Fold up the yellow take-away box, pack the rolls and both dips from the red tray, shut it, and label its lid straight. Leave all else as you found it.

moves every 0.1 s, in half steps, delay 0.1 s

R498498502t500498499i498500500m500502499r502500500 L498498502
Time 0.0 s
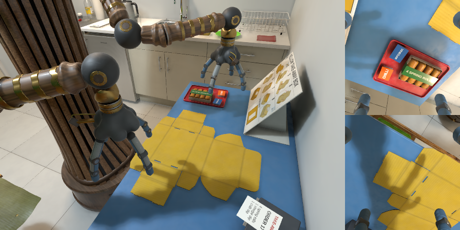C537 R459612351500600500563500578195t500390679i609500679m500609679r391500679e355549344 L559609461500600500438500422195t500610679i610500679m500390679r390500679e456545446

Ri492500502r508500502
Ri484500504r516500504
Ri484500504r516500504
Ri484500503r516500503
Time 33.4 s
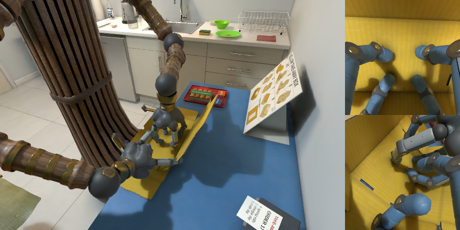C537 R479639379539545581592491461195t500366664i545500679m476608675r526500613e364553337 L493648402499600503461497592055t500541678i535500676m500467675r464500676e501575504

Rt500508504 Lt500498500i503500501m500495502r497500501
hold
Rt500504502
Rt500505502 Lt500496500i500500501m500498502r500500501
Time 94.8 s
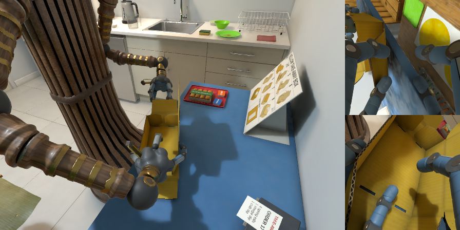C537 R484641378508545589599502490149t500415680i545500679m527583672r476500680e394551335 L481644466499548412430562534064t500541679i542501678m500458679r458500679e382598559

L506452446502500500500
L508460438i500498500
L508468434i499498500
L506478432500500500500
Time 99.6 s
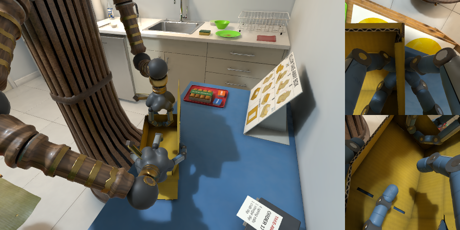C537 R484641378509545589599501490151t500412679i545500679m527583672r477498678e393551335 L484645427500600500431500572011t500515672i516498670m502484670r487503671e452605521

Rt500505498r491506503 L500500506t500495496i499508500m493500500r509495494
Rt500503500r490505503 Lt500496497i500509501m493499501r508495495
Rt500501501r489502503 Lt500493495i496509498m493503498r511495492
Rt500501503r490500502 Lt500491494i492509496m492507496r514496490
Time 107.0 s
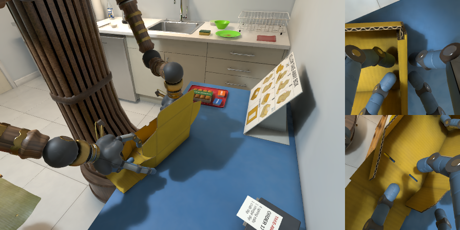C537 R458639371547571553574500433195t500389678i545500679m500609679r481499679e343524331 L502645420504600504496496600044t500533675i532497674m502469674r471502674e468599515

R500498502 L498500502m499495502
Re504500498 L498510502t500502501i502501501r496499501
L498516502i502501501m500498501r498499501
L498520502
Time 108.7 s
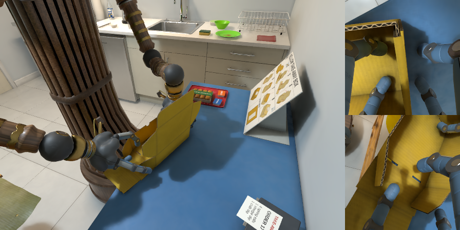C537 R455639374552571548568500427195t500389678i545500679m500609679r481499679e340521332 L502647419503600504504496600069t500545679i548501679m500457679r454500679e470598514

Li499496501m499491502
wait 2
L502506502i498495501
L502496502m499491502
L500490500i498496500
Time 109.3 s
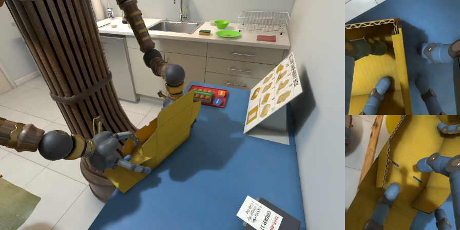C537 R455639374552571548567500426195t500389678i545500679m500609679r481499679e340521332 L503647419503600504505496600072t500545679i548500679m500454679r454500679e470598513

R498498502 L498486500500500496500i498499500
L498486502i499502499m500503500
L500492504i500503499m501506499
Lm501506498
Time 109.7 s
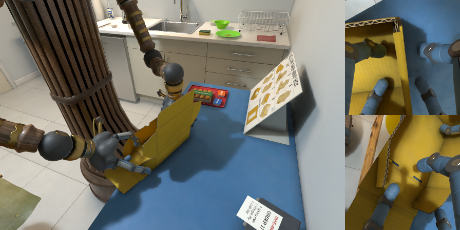C537 R455639374552571548567501426195t500389678i545500679m500609679r481499679e339521332 L503645418505600504505495600078t500545679i546497680m499448680r454500679e470598513

hold
Rt500512501m500498499
Rt500523506m500484505 Lm500501500
Rt500523505
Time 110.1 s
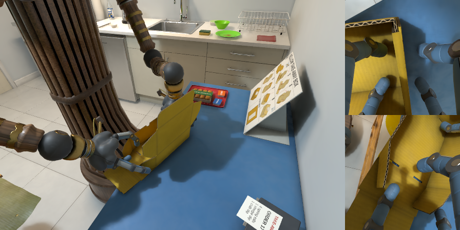C537 R455639374552571548567501426195t500393679i545500679m500609679r481499679e339521332 L503645419505600504505495600072t500545679i546499679m500453678r454500679e470598513

Rt500520502m500484504
Rt500513499m500491501
Rt500511498m500494500
Rt500511498m500495500
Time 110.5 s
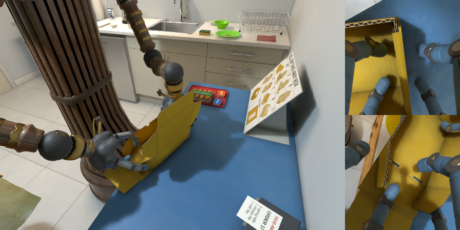C537 R455639374552571548567500426150t500421683i545500679m500590683r481499679e339521332 L503645419505600505505495600072t500545679i546499679m500454679r454500679e470598513

Rt500511497m500495500
Rm500495500
Rm500495500
Rm500495499
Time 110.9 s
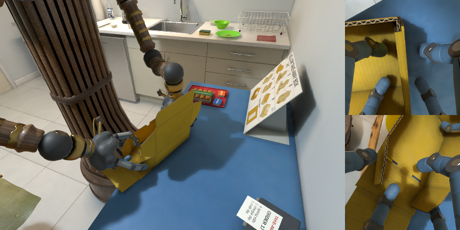C537 R455639374552571548567501426131t500434679i545500679m500585683r481499679e339521332 L503645419505600505505495600072t500545679i546499679m500454679r454500679e470598513

Rm500496499
Rm500496499
Rm500495499
Rm500495499
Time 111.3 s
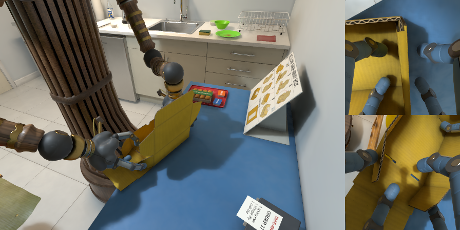C537 R455639374552571548567501426125t500435679i545500679m500579682r481499679e339521332 L503645419505600505505495600072t500545679i546499679m500454679r454500679e470598513

Rm500495499 L498500504
Rm500495499 L493502508500496500500
Rm500495499 L487504513500490500500
Rm500495499 L487510513500490500500
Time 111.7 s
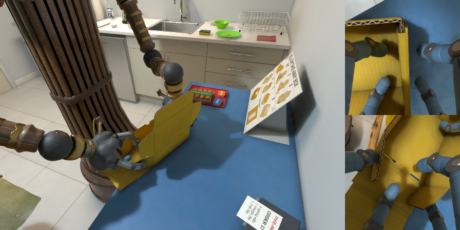C537 R455639374552571548567501426119t500435679i545500679m500574681r481499679e339521332 L503645419505600505503495600072t500545679i546499679m500454679r454500679e469598514

Rt500501500m500495498 L491514509500494500500
Rm500495498 L496514506
Rt500502500m500495498 L500514502
Rm500494498 L500514502
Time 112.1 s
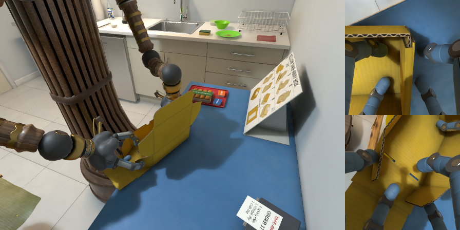C537 R455639374552571548567500426114t500435679i545500679m500568679r481499679e339521332 L501647421505600505498496600072t500545679i545500678m500454678r454500679e467600515

hold
Rt500501499m500497500
Rm500500501 Li501499502m501499502
Rt500500499m500502502 Lm501498502
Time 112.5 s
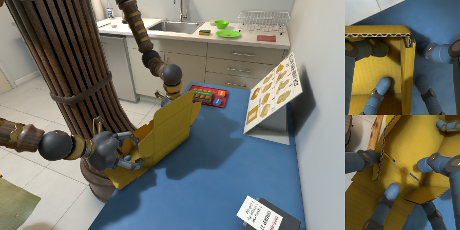C537 R455639374552571548567500426109t500436679i545500679m500564678r481499679e340521332 L501647420504600504499496600071t500545679i545501678m500455678r454500679e467600515

Rt500504500i494500498m500494500r506501497
Rt500515498i480500493m500478496r520501489 Li501498502
R502498502498498500500t500525494i468500485m500464490r531501479 Lm501497502
Rt500524493i470500485m500466489r528501479
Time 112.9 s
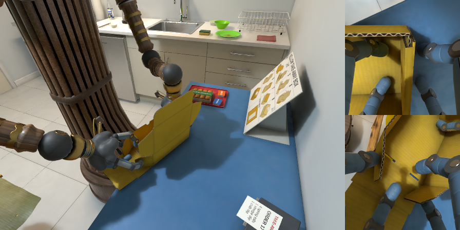C537 R455639374552571548567500426098t500441678i537500676m500559678r488499675e340521332 L501647420503600503499497600070t500545679i545501678m500455678r454500679e467600515

R502498502500498500500t500511496i486500493m500482494r512500490 Li502498502
R502498504t500506500i491500500m501494500r508500501 Lm501496502
R502498502500498500500t500498503i498500503m501507505r502500505
R502498502500496500500t500493504i503500504m501514507r497500507
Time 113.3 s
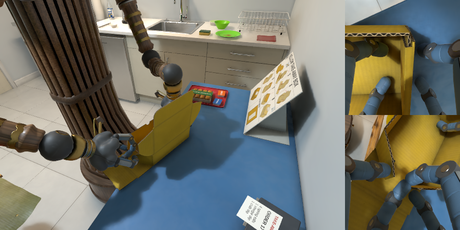C537 R455639374552571548568500427047t500462673i520500670m499529670r505500666e340521332 L501647420503600503499497600071t500545679i545501679m500455679r454500679e467600515

R504500502t500489504i506500503m500517506r493500506 Li502497502
R504500504500498500500t500497502i501500502m500506503r500500506 Lm501496502
R502498504500498500500t500500501i501500502m500502501r501500505 Li503497502m501495502
R502498502500498500500t500500501i501500502m501501501r502500503
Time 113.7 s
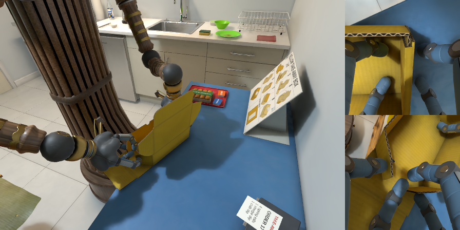C537 R455639374550571549570500428071t500454677i525500675m499544677r500500676e341522332 L501647421503600504499497600071t500545679i545500679m500455679r454500679e467600515

R502498502500498500500 Lm502495502
Rm501502501r500501500e504500498
R502500504500498500500i501500501r497500502
hold
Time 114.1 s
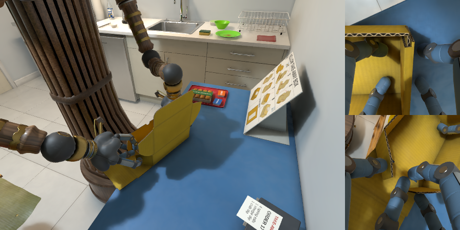C537 R456639374550571550571500429072t500454678i525500677m499545678r504500677e342522331 L501647421503600504499496600071t500545679i545500679m500455679r454500679e467600515

Ri501500501m501501501 Li503497501
Rr498500501 Lm502494502
Rm501501500 L498514504
R502498502t500501500i497500499m501497499r502500499 Lm501494502
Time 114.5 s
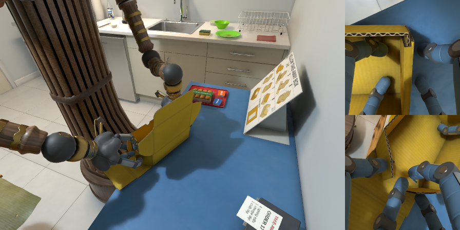C537 R456639374549571550571500430074t500454678i527500678m499547679r500500679e342522331 L501647421503600503499497600071t500545679i546500679m500455679r454500679e467600515

R508498507t500504499i494500497m501493497r507500496
R513500513m501493498 Li503497502
R519500521i496500498 Lm501494502
R522500526500500498500t500502500
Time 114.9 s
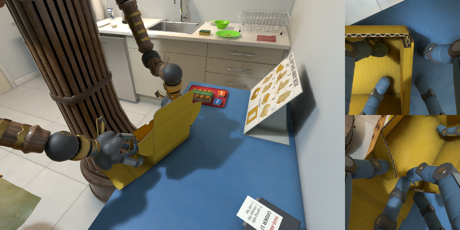C537 R458639376549571551571500430065t500457677i523500676m499542677r505500676e344522331 L501647421504600503498497600071t500545679i546500679m500455679r454500679e467600515

R528502532t500502500i500500499m501498500r485500502
R530502534502500498500t500502500i499500499m501497500r473500498e535508490
R520500525t500503499i498500498m501496499r476500497 Lm501494502
Rt500503499i498500498m501496499r485500498
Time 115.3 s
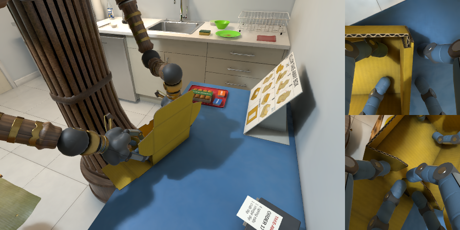C537 R463640381550570551572500430058t500460677i522500675m499538676r491500675e350523329 L501647421504600503499497600072t500545679i546500679m500454679r454500679e467600515

Rt500503499i497500498m501496499r495500500
Ri497500499m501496499r500500499
Rt500502500i496500499m501496499r502500499 Li504498502
Rt500502499i496500498m501497498r503500498
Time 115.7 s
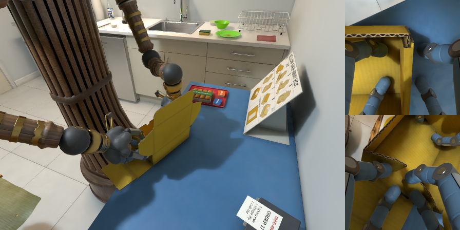C537 R464640382550570551571500430049t500464676i518500673m499533675r482500673e351523328 L501647421504600503499497600072t500545679i546500679m500454679r454500679e467600515

Rt500503499i496500498m501497498r503500498
Ri497500498m501497499r504500498
Rt500502499i497500498m501497499
Rt500502499i497500498m501497499r503500498 Lm501493502
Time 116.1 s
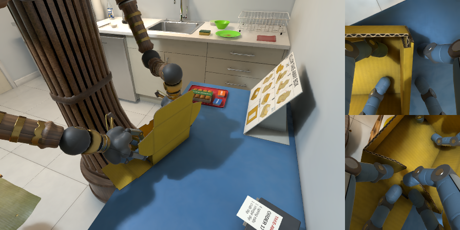C537 R464640382550570551571500430042t500467674i514500671m499529673r486500671e351523328 L501647421503600503499497600072t500545679i546500679m500454679r454500679e467600515

R498498500t500502499i497500498m501497498r503500498
R481488483t500497501i506500502m501503501r494500502
R460476461498500502500t500484504i527500508m501518506r473500508
R442478444494500504500t500474505i543500509m500531507r457500509
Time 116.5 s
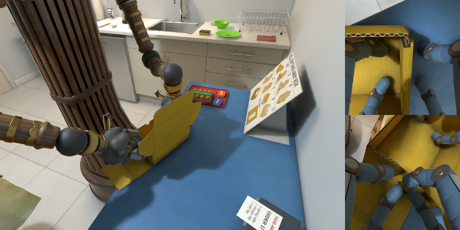C537 R461638379550570551571500430042t500467674i516500671m500528672r484500671e349522329 L501647421503600504499497600072t500545679i546500679m500454679r454500679e467600515

R434490436489498507500t500477504i539500506m500528505r461500506e459458507
R451500451484488505500m500517502e492456495
R476504474478476503500 Li505499502m501494503
R493508491476472500500t500499500
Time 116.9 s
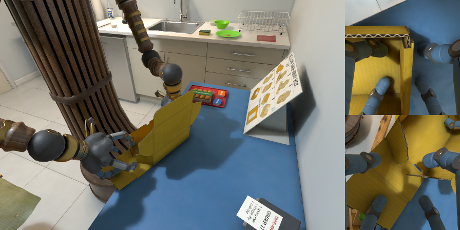C537 R449636367545576547576496435098t500441679i558500679m500558679r442500679e340514330 L501647421504600504498496600072t500545679i545499679m500454679r454500679e467600515

R496508496476470500500
R494506496476470498500
R494506498476470498500e533480488
R494506498476472500500e510502497
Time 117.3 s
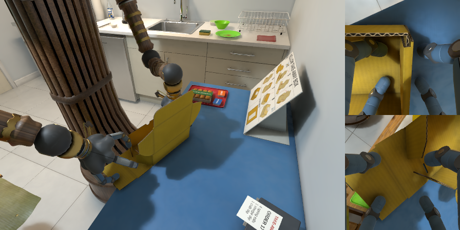C537 R448639365536584541588485455099t500441679i560500679m500559679r440500679e350506326 L501647421504600503499497600071t500545679i546500679m501455679r454500679e467600515

R494506498476472500500e500518502 Lm500493502
R494506496476472498500e500516502
R496506498476470498500e512504497 Lm500492502
R498506502476472498500e514506497
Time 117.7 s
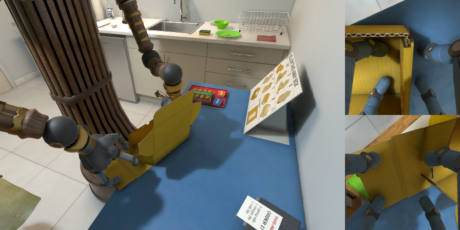C537 R446641364528590533595478479099t500440679i560500679m500559679r440500679e351507326 L501647421504600503498497600071t500545679i546500679m500454679r454500679e467600515

R504506506478474499500e506520500
R515504517484482501500
R528502530
R535500540496500502500
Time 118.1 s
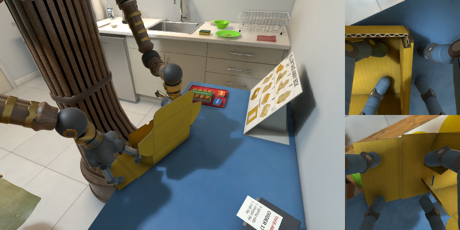C537 R448642366524594524597476498099t500440679i560500679m500559679r440500679e353510325 L501647421504600503498497600072t500545679i546500679m500454679r454500679e467600515

R535500540498500502500
R535498540498500502500
R537498541
R537500543 Li505499502
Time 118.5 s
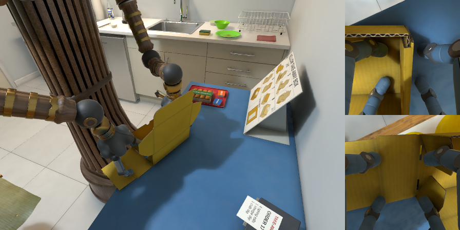C537 R456642374522595523597477498098t500440679i558499679m499558679r440500679e361516325 L501647421504600504499496600072t500545679i546500679m500454679r454500679e467600515

R537500541498500502500m502502500 Lm500492503
R524498528
Ri503501500m501503500
R485498487
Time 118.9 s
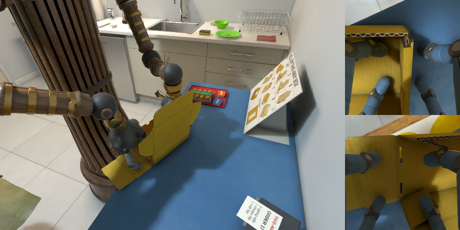C537 R462642380521595522598478499099t500440679i559500679m501559679r440500679e368521324 L501647421503600503499497600072t500545679i546500679m500454679r454500679e467600515

R462498465502500498500
R445498448m499501500
R440498442502500496500i501499500
R445496446502500496500m499500500e454456505
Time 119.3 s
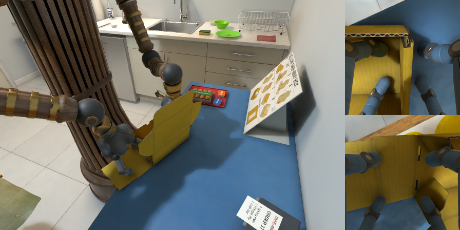C537 R454642372523595523597477498100t500440679i560501679m501560679r440500679e360517325 L501647421504600503498497600072t500545679i546500679m500454679r454500679e467600515

R455496455502500498500i499499500m499499500 Li505500502
R476498472502500500500
R491500491
hold
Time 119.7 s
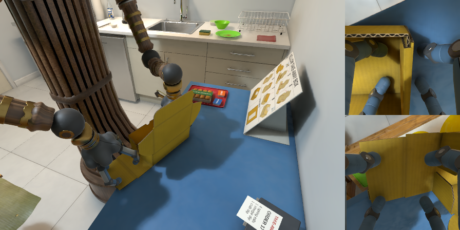C537 R446642364524594524597476498100t500440679i560500679m500560679r440500679e352509326 L501647421504600503498497600071t500545679i546500679m500454679r454500679e467600515

Lm499492503
hold
R498498502t500502500i499500500m500499500r502500500
R483496491506500494500t500508500i493500500m500493500r507500500
R461494477515500487500t500513500i488500500m500488500r512500500 Lm499491503
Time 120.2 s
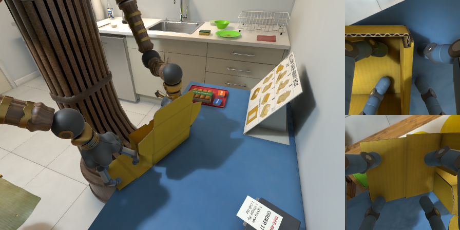C537 R445641363525593526597475497095t500444679i558500679m500558679r443500679e350508326 L501647421504600503499497600071t500545679i546500679m500455679r454500679e467600515

R450498467517500481500t500513500i488500500m500488500r512500500e405516536
R446506466519500481500t500506500i488500500m500488500r511500500e384552555
R448512469519500481500t500505500i495500500m500495500r505500500e392576565
R473534484513500485500i496500500m500496500r504500500e439576548
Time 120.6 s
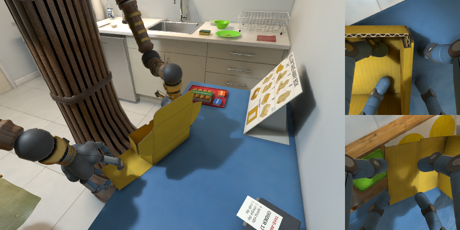C537 R435642357536586537593464493070t500455679i545500679m500545679r455500679e334512333 L501647421504600503498497600071t500545679i546500679m500455679r454500679e467600515

R499560508507500492500t500506498i494500498m500494498r506500498e495570520
R524550528t500501500i499500500m500499500r501500500
R536516536i500500501m500500501
R530474534496500504500i501500501m500501501r499500501
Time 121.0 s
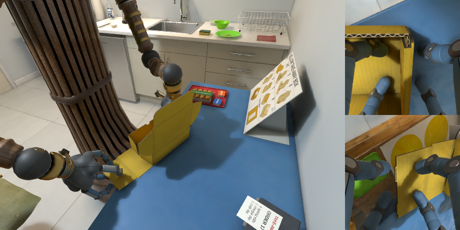C537 R437651360540582541591459492063t500459679i542500679m500542679r458500678e330526338 L501647421504600503499497600071t500545679i546500679m500455679r454500679e467600515

R517442521494500506500
R513426515494500506500e526418470 Lm499490503
R519424517494500506500e524426475
R525428524491500507500e529440480
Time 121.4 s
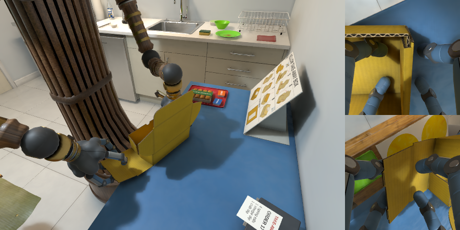C537 R440639363537585538592463493064t500458679i542500679m500542679r458500679e334514333 L501647421504600503499497600071t500545679i546500679m500455679r454500679e467600515

R530434530491500507500e537442478 Li506500502m499490502
R538440535493500508500t500500499
R544446539493500508500
R549454545491500507500t500501499
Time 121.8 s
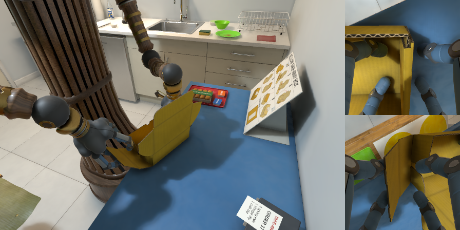C537 R449624370531590532595468495065t500457679i542500679m500542679r458499679e346499327 L501647421504600503498497600072t500545679i546500678m500454678r454500679e467600515

R551462549491500507500 Li506500503
R555474554493500508500 Lm499490503
R555482554493500508500t500501500r500501500
R538466537
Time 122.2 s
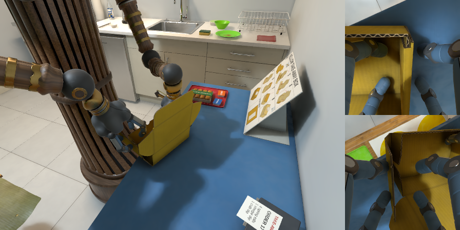C537 R459618380526593527596473497065t500458678i542500679m500542679r458500679e358498324 L501647421503600504498496600072t500545679i546499679m500454678r454500679e467600515

R511438511e506454498
R473444476504500494500e449438511 Li506501503
R441474446509498491500e406454524 Lm499491503
R425500427511498491500e388478533
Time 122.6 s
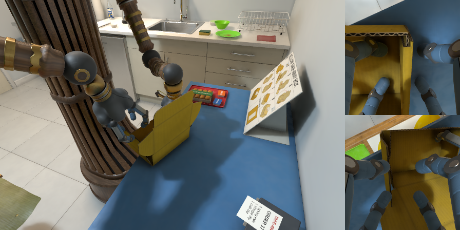C537 R458608379527592527596473497064t500458678i542500679m500542679r458500679e360491323 L501647421503600503499497600073t500545679i546500679m500453679r454500679e467599515

R421512423511500491500e397484535
R425520423509500491500e403508538 Lm499493503
R427526427509500493500e395540543 Li507500502
R432544435511500491500e407572544 Li507500502
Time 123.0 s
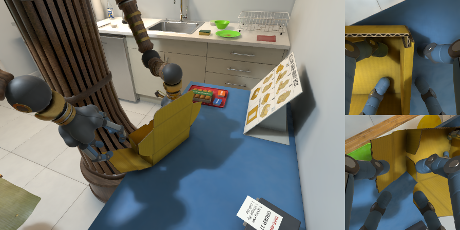C537 R442611362533588534594466495064t500458678i542500679m500542679r458500679e337488331 L501647421503600503498497600073t500545679i545500679m500453679r454500679e467600515

R440560442511500491500 Lm499493503
R462548463507500492500 Lm499494502
hold
R500500502
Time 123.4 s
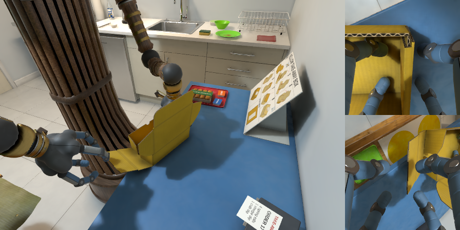C537 R431621351539583540591460492064t500458678i542500679m500542679r458500679e320504340 L501647420504600503498497600073t500545679i546501679m500453679r454500679e467600515

R502498504
R500500502 Lm499494502
R485530485502500496500
R470568470509500493500e483570519
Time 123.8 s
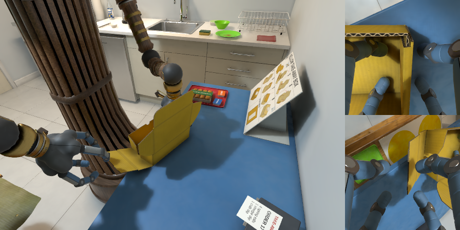C537 R431624350540583540591460492064t500458678i542500679m500542679r458500679e319507341 L501647421504600503499497600073t500545679i546500679m501453679r454500679e467599515

R479588485513500489500e497588516 Lm498495502
R507588511513500487500e509598515 Li507500502
R532560534515500485500e515592515
R545524547519500481500e513568513 Lm499495502
